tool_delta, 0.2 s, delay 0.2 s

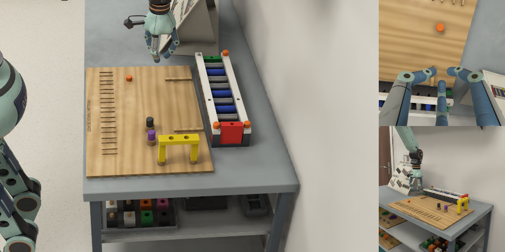R -28 1004 1566, 2 100 1, 26 -1 96, 25, tips 0 -21 146, 18 10 146, -17 10 146. Base. Camera 1951, 4 63 78, 100 -6 0

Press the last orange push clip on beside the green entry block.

R569455525502502502499t500500500i500500500m500500500
